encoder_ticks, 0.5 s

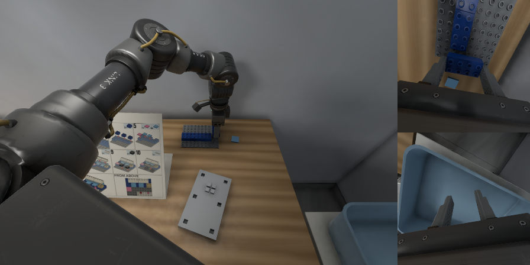R joints 118 40 -122 94 -75 20 -109, 549 -359 242, 0 0 -100, 93 -36 0, 42. L joints 93 18 -124 66 -60 15 80, 628 249 56, 0 0 -100, 88 47 0, 63. Torso joints 717. Base. Head 30 49. Camera 118 39 650, 57 33 -75, 50 -87 0
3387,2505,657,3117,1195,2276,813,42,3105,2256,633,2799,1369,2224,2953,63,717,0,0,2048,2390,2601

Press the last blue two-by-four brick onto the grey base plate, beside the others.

3388,2506,657,3119,1195,2276,814,42,3080,2253,630,2783,1383,2214,2945,53,717,0,0,2048,2390,2601
